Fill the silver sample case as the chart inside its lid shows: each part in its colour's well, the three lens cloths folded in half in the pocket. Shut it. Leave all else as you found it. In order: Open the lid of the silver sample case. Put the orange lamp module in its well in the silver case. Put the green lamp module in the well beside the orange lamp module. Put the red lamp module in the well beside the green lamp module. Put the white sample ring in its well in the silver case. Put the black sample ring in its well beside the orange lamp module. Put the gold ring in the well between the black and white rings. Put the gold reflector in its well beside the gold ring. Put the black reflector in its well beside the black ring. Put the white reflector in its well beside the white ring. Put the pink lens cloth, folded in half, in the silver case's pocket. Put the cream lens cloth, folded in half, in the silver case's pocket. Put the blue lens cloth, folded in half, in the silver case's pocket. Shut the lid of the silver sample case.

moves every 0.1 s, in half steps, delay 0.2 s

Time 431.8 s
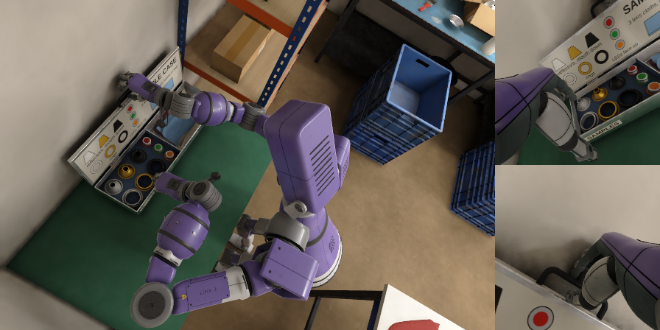C563 R448723407443577530432436536021t515528624i521564626m504564625r487565622e560729403 L490737329487599506588515456057t515503625i515404626m506456574r490460566e489696244

Rt500506500i500494500m500495500r500494500
Rt500506500i500494500m500495500r500494500
Ri500494500m500495500r500494500
Rt500506500i500494500m500495500r500494500
Rt500501500m500495500r500498499
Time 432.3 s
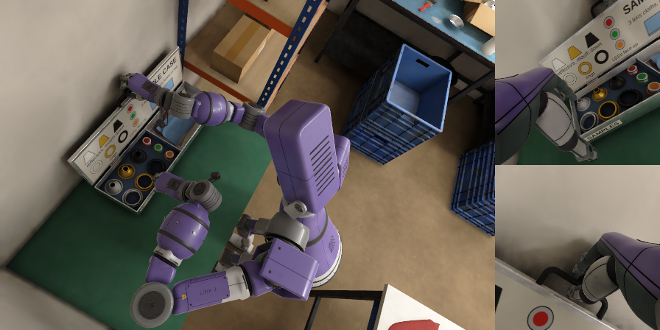C563 R448723407443577530432436536005t515535625i521555626m504556625r487556622e560729403 L490737329487599506588515456057t515503625i515404626m506456574r490460566e489696244

Rt500505498i500496498m500500499r500497499
Rt501510496i500494497m500500498r501497499
Rt501515494i499492496m500499498
Ri499493497r501497499
Rt501513496r500497498
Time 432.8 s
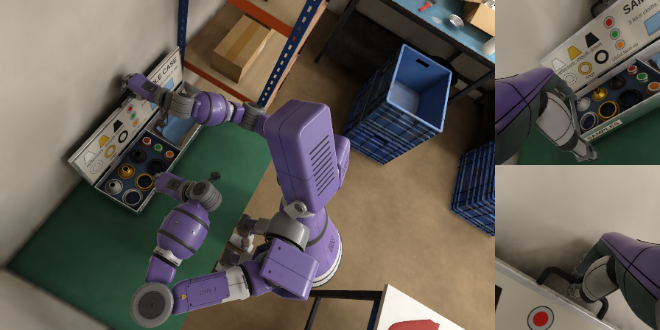C563 R448723407444577530432436536000t516538624i521552625m504553624r487553622e560730403 L490737329487599506588515456057t515503625i515404626m506456574r490460566e489696244

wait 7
R502494500
hold
hold
R506494498502502502500
R512494495
R517494491
R523494488500500502500
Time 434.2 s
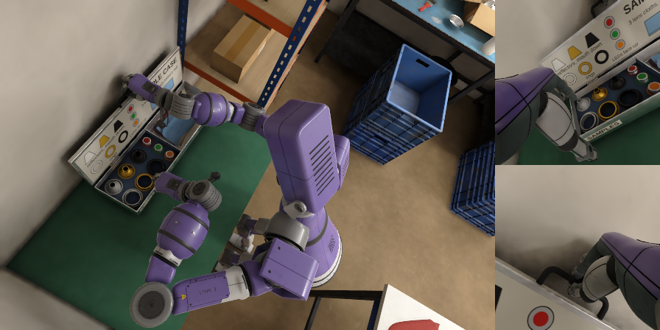C563 R449723407443576530433435536000t515537624i521551625m504553624r487553622e561730403 L489737329487599506588515456057t515503625i515404626m506456574r490460566e489696244

R525496486
R527496486502502502500
R527498486
R527500486i500495498m500498499
R527500486500500500500
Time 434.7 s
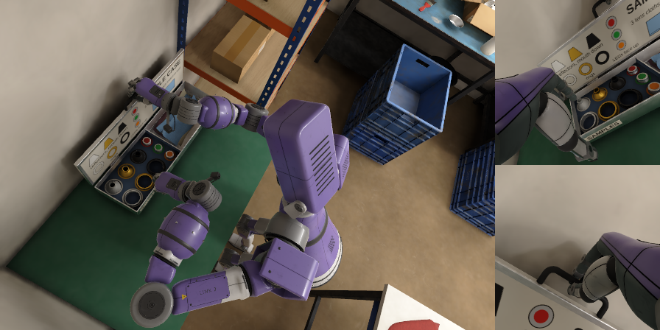C563 R455722404442575532434434535000t515538624i521551625m504553624r487553622e565733405 L490737329487599506588515456057t515503625i515404626m506456574r490460566e489696244

R529500486500500502500e519504509
R529500484
R527500486
R527502486500500500500
R527504486
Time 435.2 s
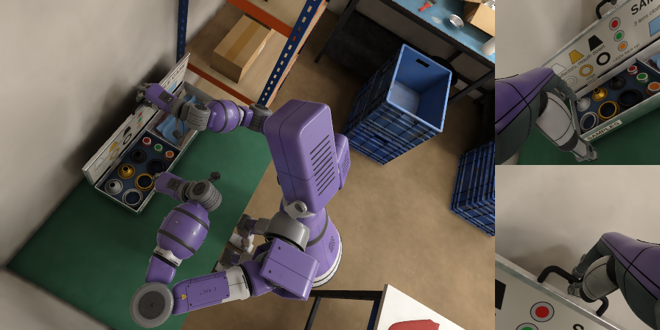C563 R463722400441574532435433535000t516538624i521551625m504552624r487553622e569735406 L490737329487599506588515456057t515503625i515404626m506456574r490460566e490696244

R527504486502500502500
R527504486
R525504486
R523504486
R519502489
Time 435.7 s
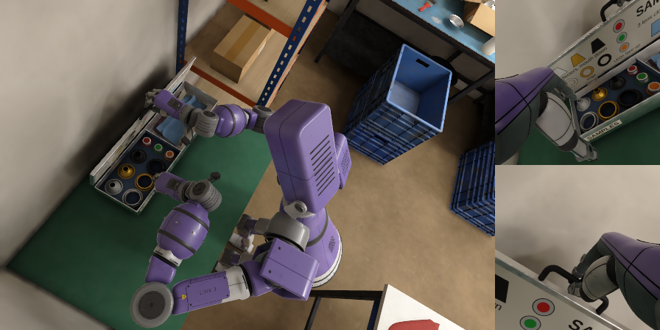C563 R469724396440573532435432534000t516539624i521551625m504552623r487553621e574738407 L490737329487599506588515456057t515503625i515404626m506456574r490460566e490696244

R514500493
R508498495500500502500
hold
hold
R506500498
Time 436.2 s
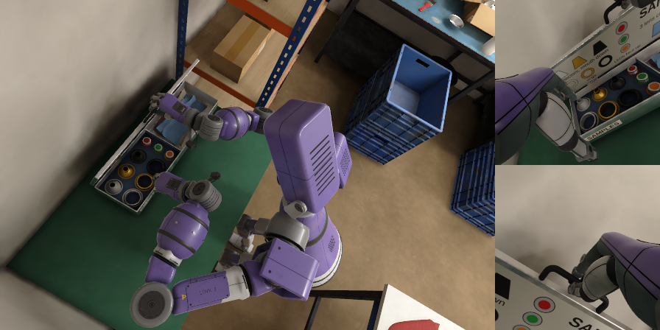C563 R472725395439573532436431534000t516539624i521551625m504552623r487553621e576740407 L489737329487599506588515456057t515503625i515404626m506456574r490460566e490696244

R512502493t500512496
R521508489e512504505
R527512486t500511496e518506507
R531514484500500500500r501497499
R533516482500500502500m501498499
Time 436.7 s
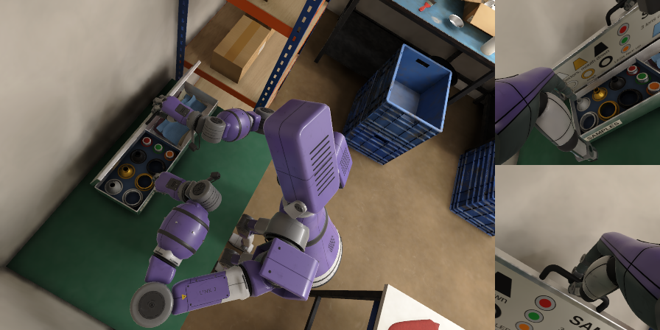C563 R476727393439572532436431534000t515540624i521551625m504551623r487553621e578741408 L490737329487599506588515456057t515503625i515404626m506456574r490460566e490696244

R533516482
R535518482502500502500
R533520482
R533520484
R531520484500500502500
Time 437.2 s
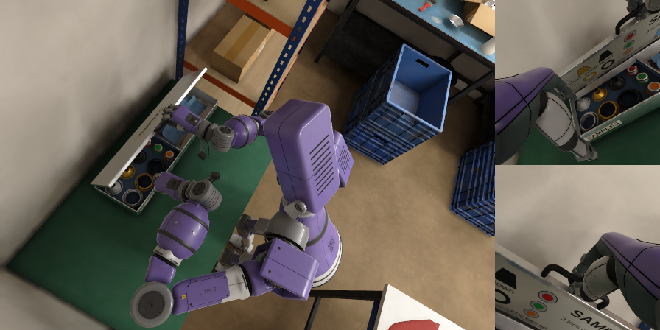C563 R484732388438571533437430533000t515540624i521551625m505551623r488552621e585746407 L489737329487599506588515456057t515503625i515404626m506456574r490460566e490696244

R531522484e526512498
R531524484502500502500e526510498
R529526484502502502500e526512496
R527526484
R527528486500500502500
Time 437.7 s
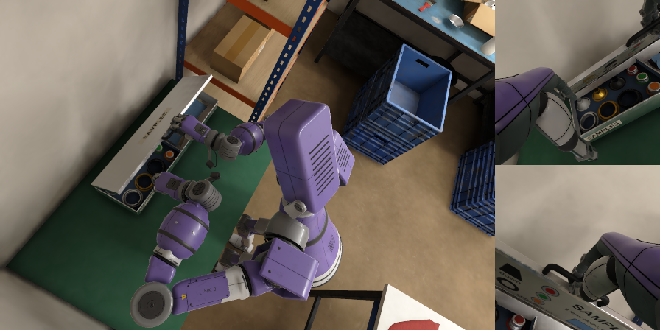C563 R491739385437570534439428533000t515540624i521551625m505551623r488552621e592749406 L489737329487599506588515456057t515503625i515404626m506456574r490460566e490696244

R525528486
R525530486502500502500
R523532486
R523534488500500502500
R521532489500500502500
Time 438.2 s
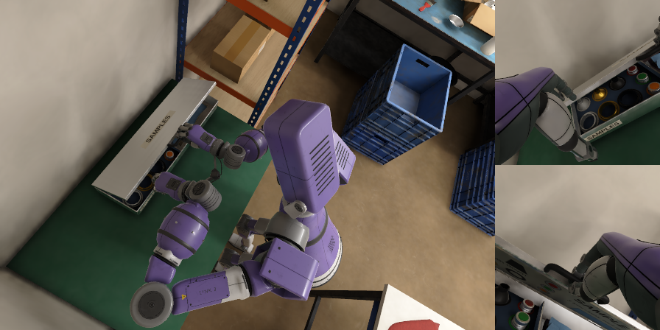C563 R497748381436568535440427532000t515540624i521551625m505551623r488552621e600753404 L489737329487599506588514456057t515503625i515404626m506456574r490460566e490696244

R519534489e522508495
R517536489500500502500e522506495
R517536491t502510496e522508493
R515540491502500502500e521508491
R513540491e519508491
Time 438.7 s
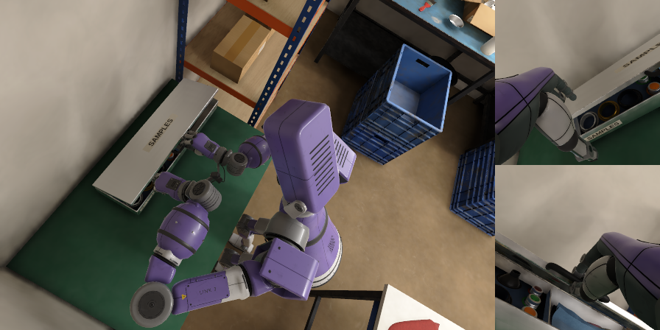C563 R501757379434567535441425532000t515540624i521551625m505551623r488553622e606755402 L489737329487599506588515456057t515503625i515404626m506456574r490460566e490696244

R512536493e515508491
R512534493500500500500e513508491
R510528495e512506493
R506518496e508504495
R506510498500500500500e504502498
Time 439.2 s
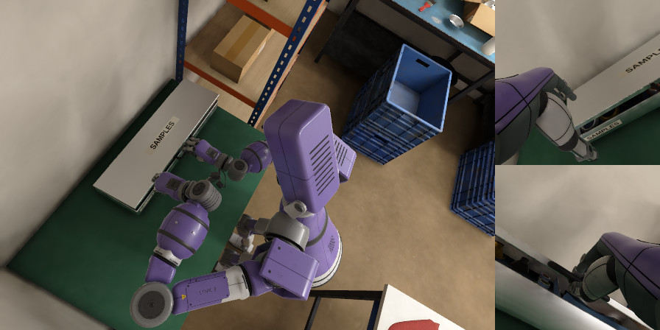C563 R503766378433565535442424531000t516541623i521552625m505551623r488553622e610757400 L489737329487599506588515456057t515503625i515404626m506456574r490460566e490696244

R504504498t502508497i499493498r501496498e502502498
Re500500498
hold
hold
R504502498
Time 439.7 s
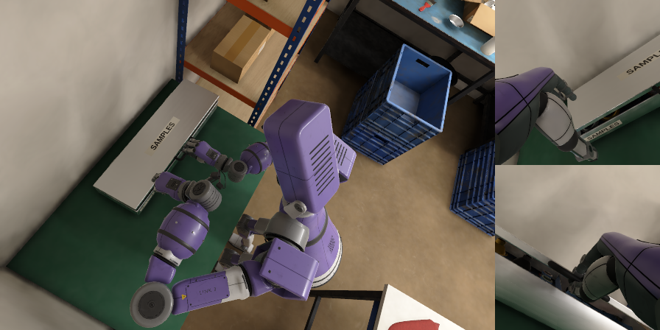C563 R503768378433565536442424531000t516541623i521552626m505551623r488552621e611757400 L489737329487599506588515456057t515503625i515404626m506456574r490460566e490696244

hold
R504504498
R504506498
R504506496
R504508496
R504508498
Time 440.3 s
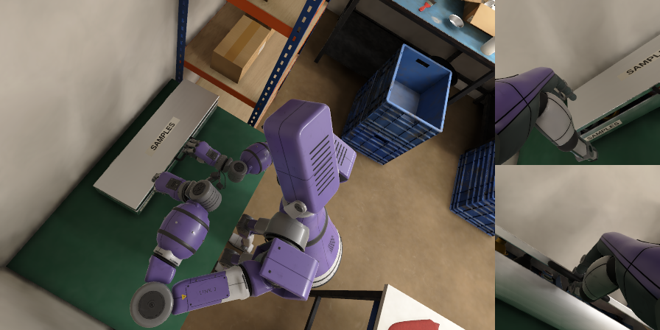C563 R503768378433565535442424531000t516541623i521552626m505551623r488552621e611757400 L489737329487599506588515456057t515503625i515404626m506456574r490460566e490696244

R504508498500500500500
R502508498
R502508496
R504508496500502500500
R504510498t502508498r500498499
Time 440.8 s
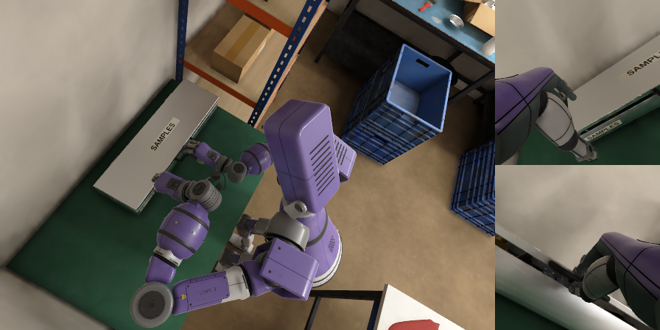C563 R504770378433565536443424530000t516541623i521551625m505550623r488552621e611758399 L490737329487599506588515456057t515503625i515404626m506456574r490460566e490696244

R502510498500500500500
R502508498
R504508498
R502508498
R502508498
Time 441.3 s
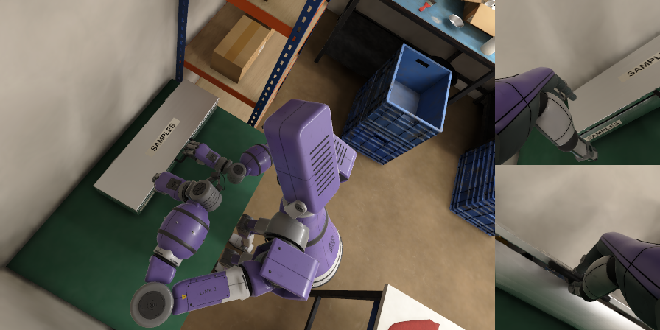C563 R504772378432564536443423530000t516540624i521551625m505550623r488552621e612758398 L490737329487599506588515456057t515503625i515404626m506456574r490460566e490696244

R502508498
R502508498
R502508498
R502506498
R502506498
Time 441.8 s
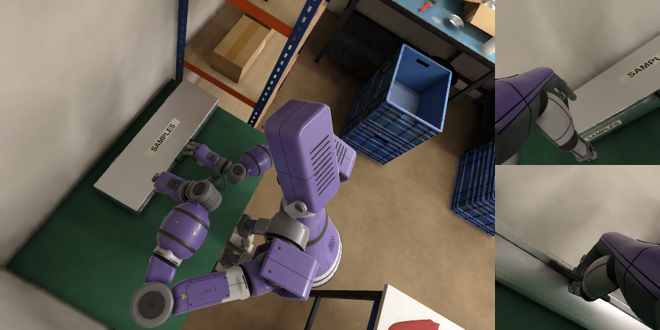C563 R504774378432564536443423530000t516541624i521551625m505550623r488552621e612759398 L490737329487599506588515456057t515503625i515404626m506456574r490460566e490696244

R502498498t502508497i499492497
Rt500510496
Rr500498499
Rt501511496m499500500
hold
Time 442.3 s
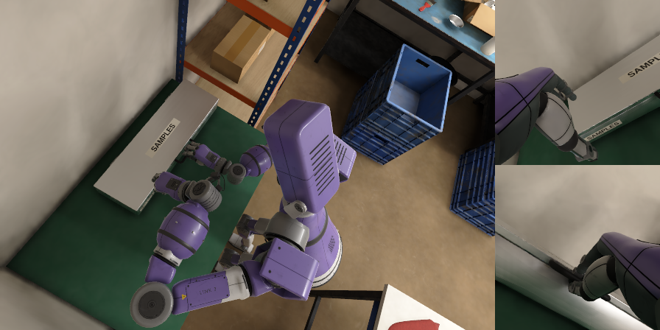C563 R504774378432564536443424531000t515541623i521552626m505550623r488552621e612759398 L490737329487599506588515456057t515503625i515404626m506456574r490460566e490696244

hold
R504500498t501506498i500495498r500499499
Rt500501500i500499500r500499500
R504498496t500499500i500501500m500501500r500501500
R506496496t500498500i500501500m500502500r500501500
Rt500498500i500501500m500502500r500502499
R504498498t500498500i500502500m500502500r500502499
R504498498t500492500i500510499m500508500r500506500
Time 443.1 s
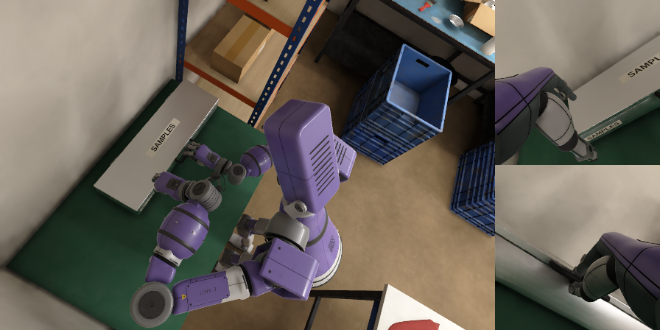C563 R504773378432564536443424531000t515539624i521554626m504553624r487555622e612759398 L490737329487599506588515456057t515503625i515404626m506456574r490460566e490696244

Rt500487500i500515499m500514500r500513500
Ri500510500m501515501
Rt500495500i500504500m501506501r500506500
Rm500500501r501500500
Rr500498500
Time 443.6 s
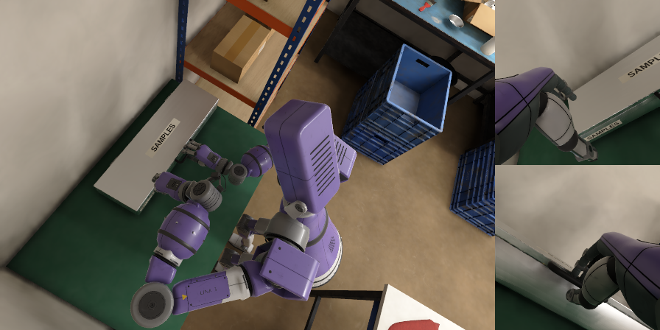C563 R505773377432564536443424531024t515527624i521567625m504567624r487567622e613759398 L490737329487599506588515456057t515503625i515404626m506456574r490460566e490696244

R500502500r500499500
R498504502
hold
hold
hold
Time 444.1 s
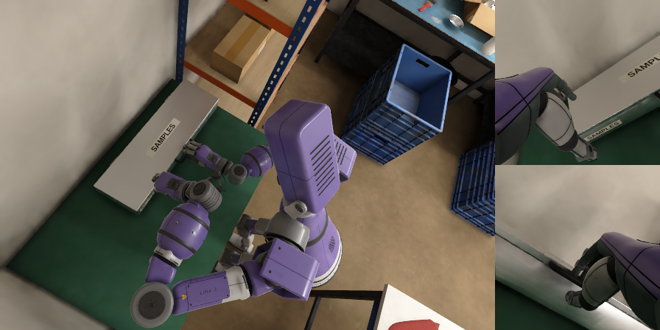C563 R505774377433565536443424531025t515527624i521566625m504567625r487567622e613759398 L490737329487599506588515456057t515503625i515404626m506456574r490460566e490696244

R502498498
R506494496
R512490493
R516488493
R518486493
R517484491
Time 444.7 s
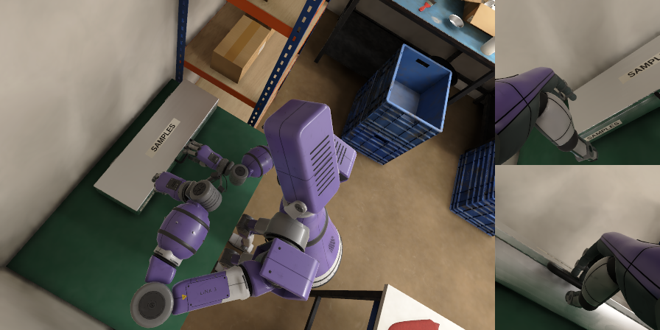C563 R507772376433565536443424531025t515527624i521566625m504567625r487567622e614758398 L490737329487599506588515456057t515503625i515404626m506456574r490460566e490696244

R515484491
R516486493
R512488495
R508492495
R504496498500500502500
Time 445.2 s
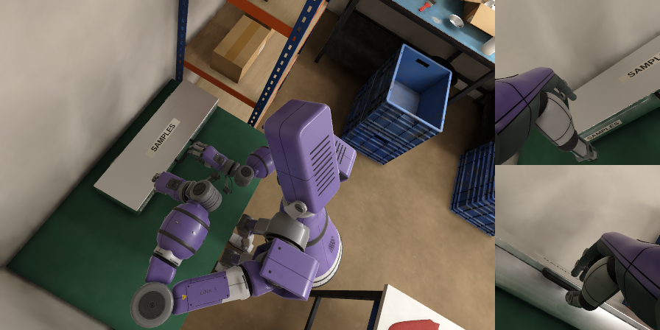C563 R511768374433565536443424531025t515527624i521566625m504567625r487567622e616758398 L490737329487599506588515456057t515503625i515404626m506456574r490460566e490696244

hold
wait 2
R498498500t500494500i500507500m500506500r500507500
R500496500500500498500t500488500i500512500m500512500r500512500
R500492500500500496500t500484500i500517500m500516500r500516500
R500488500500500496500t500482500i500517500m500518500r500516500
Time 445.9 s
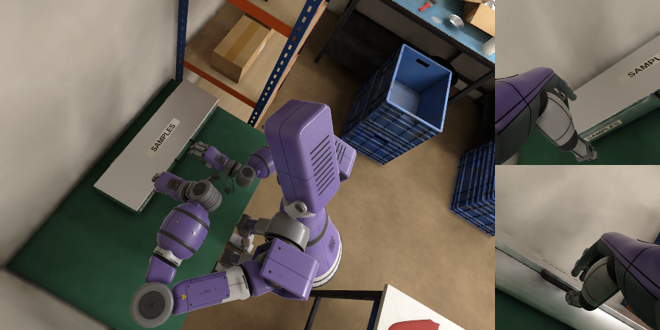C563 R511767374432564536444423531031t515524624i521570625m504570625r487570622e617758398 L490737329487599506588515456057t515503625i515404626m506456574r490460566e490696244

R500488500498500496500t500482500i500518500m500518500r500518500
R502488500498500496500t500487500
R502488500498500496500
R500486500498500496500t500497500
R500486502e491494509
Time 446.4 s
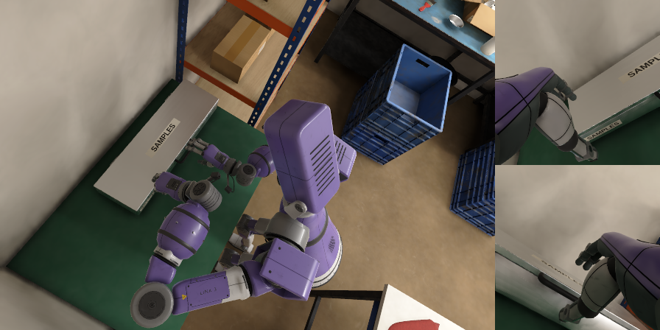C563 R512764374435567535441426531080t515499624i521595626m504595625r487595622e616758399 L490737329487599506588515456057t515503625i515404626m506456574r490460566e490696244

R500488502498500496500
R500492500
R500494500
hold
hold
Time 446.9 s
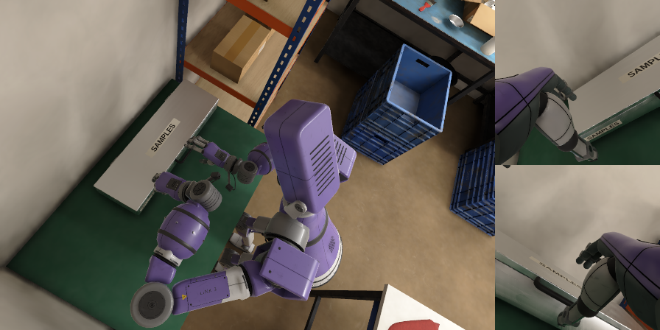C563 R512761374437569534439428533083t515497624i521596626m504595625r487596622e614757400 L490737329487599506588515456057t515503625i515404626m506456574r490460566e490696244

hold
B496500500
B484500500
B468500500
B454500500
B448500500
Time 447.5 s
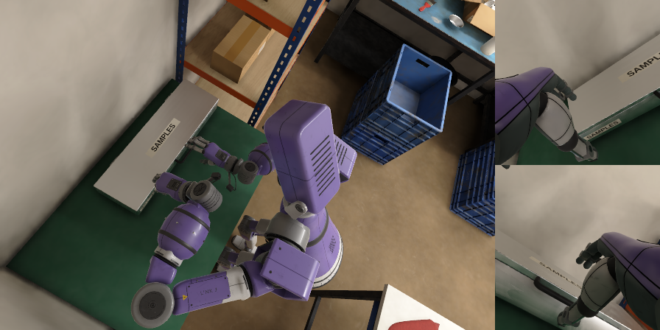C563 R514762373437570534438428533083t515498624i521596626m504596625r487596622e619757397 L492738327487599506589514456057t515503625i515404626m506456574r490460566e495696241

B449500500
B459500500
B472500500
hold
hold
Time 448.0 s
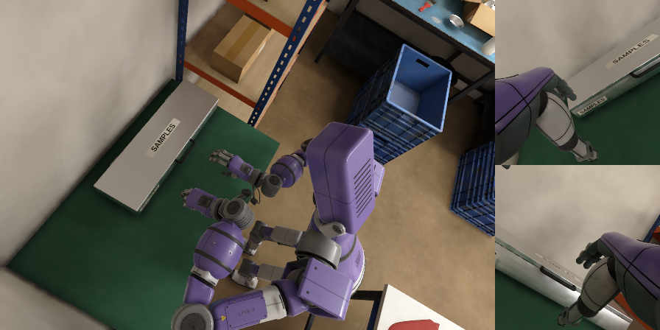C563 R538761361436569534439428533083t515498624i521596626m504596625r487596622e641757387 L516737316487599507588515456057t515503625i515404626m506456574r490460566e516696231

hold
hold
hold
hold
hold
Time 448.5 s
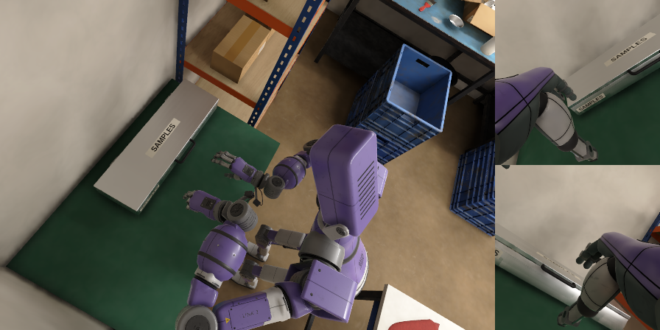C563 R538761361437569534439428533083t515498624i521596626m504596625r487596622e640757387 L516737316487599506588515456057t515503625i515404626m506456574r490460566e516696231

hold
hold
hold
hold
hold
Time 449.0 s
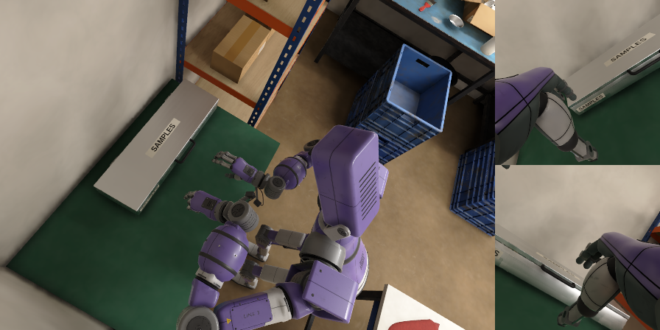C563 R538761361437569534439428533083t515498624i521596626m504596625r487596622e641757387 L516737316487599506588515456057t515503625i515404626m506456574r490460566e516696231

hold
hold
hold
hold
hold
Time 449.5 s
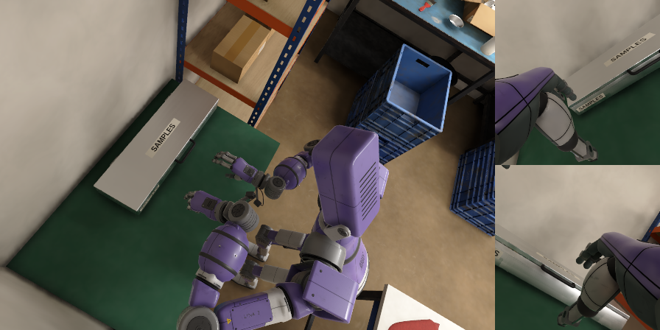C563 R539761361437569534439428533083t515498624i521596626m504596625r487596622e641757387 L516737316487599506588515456057t515503625i515404626m506456574r490460566e516696231

hold
hold
hold
hold
hold
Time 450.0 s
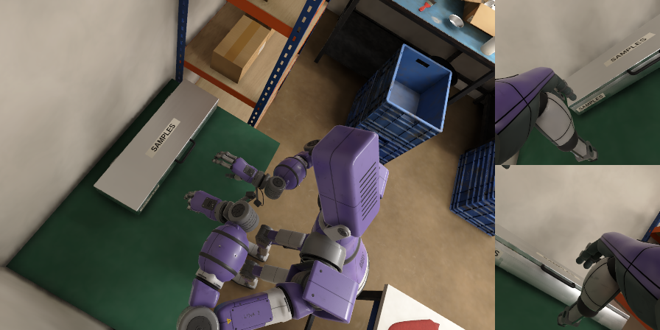C563 R538761361437569534439428533083t515498624i521596626m504596625r487596622e641757387 L516737316487599506588515456057t515503625i515404626m506456574r490460566e516696231

done
